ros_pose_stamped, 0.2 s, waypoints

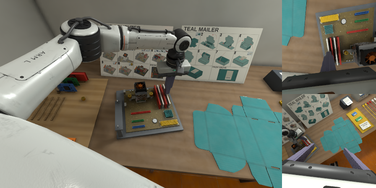R 369 -219 389, 42 3 -91, -34 -92 -19, 128. L 562 70 72, 1 0 -100, -52 86 0, 0. Base. Camera 141 31 528, 59 26 -77, 40 -92 0
right_pose: {position: {x: 0.3688, y: -0.2188, z: 0.3893}, orientation: {x: -0.957, y: 0.190, z: -0.210, w: 0.055}}
right_gripper: {position: 0.1280}
left_pose: {position: {x: 0.5625, y: 0.0700, z: 0.0721}, orientation: {x: -0.268, y: 0.963, z: -0.001, w: 0.002}}
left_gripper: {position: 0.0000}
base: {forward: 0.0000, left: 0.0000, turn_left: 0.000}

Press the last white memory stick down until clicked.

right_pose: {position: {x: 0.3688, y: -0.2189, z: 0.3892}, orientation: {x: -0.957, y: 0.190, z: -0.210, w: 0.055}}
left_pose: {position: {x: 0.5621, y: 0.0699, z: 0.0719}, orientation: {x: -0.268, y: 0.963, z: -0.001, w: 0.002}}
